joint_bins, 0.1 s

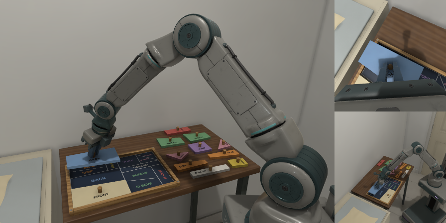R joints 40 39 14 97 -26 21 24, 607 -321 89, 36 -23 -90, -54 -84 -1, 14. Torso joints 507. Base. Camera 340 449 554, 0 -93 -36, -100 -1 2

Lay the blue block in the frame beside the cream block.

122 125 123 137 127 122 134 0 128 128 128 128
